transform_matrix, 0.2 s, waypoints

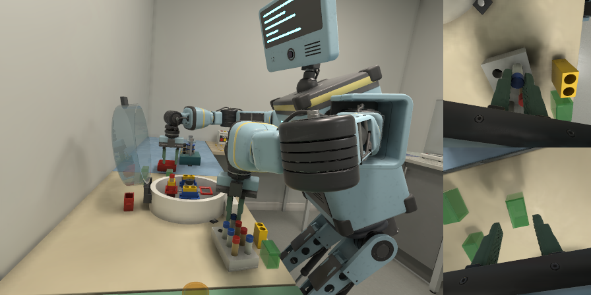R 625 -260 89, 0 0 -100, -99 -17 0, 44. L 344 214 68, 0 0 -100, -98 21 0, 17. Base. Camera 415 819 366, -3 -99 -17, -99 1 10
right matrix: 0.167 -0.986 0.005 0.625 -0.986 -0.167 0.002 -0.260 -0.001 -0.005 -1.000 0.089; gripper: 0.044
left matrix: -0.212 -0.977 0.003 0.344 -0.977 0.212 0.005 0.214 -0.005 -0.001 -1.000 0.068; gripper: 0.017
base: 0.000 0.000 0.000

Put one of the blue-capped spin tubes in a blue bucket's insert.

right matrix: 0.167 -0.986 0.004 0.625 -0.986 -0.167 0.002 -0.260 -0.001 -0.005 -1.000 0.089
left matrix: -0.213 -0.977 0.004 0.344 -0.977 0.213 0.004 0.214 -0.005 -0.003 -1.000 0.086; gripper: 0.014
